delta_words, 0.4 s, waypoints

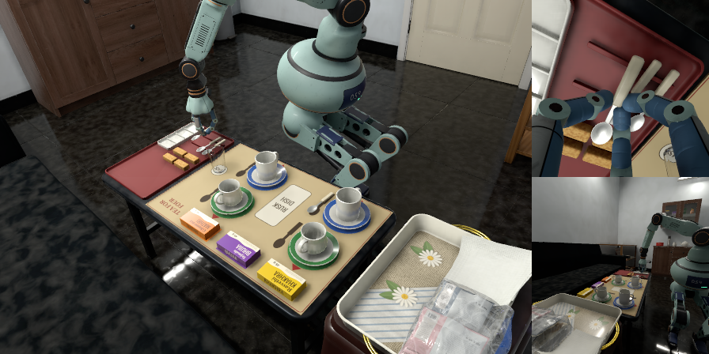R -286 748 1249, -1 100 0, 71 1 -70, 6, tips 0 -16 146, 9 6 144, -5 4 145. Base. Camera 1240, -5 62 79, 100 8 0

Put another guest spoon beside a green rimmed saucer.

R right 45 up 55 near 75 cw 1 close 6t500509496i495495497m506490495 B500500500
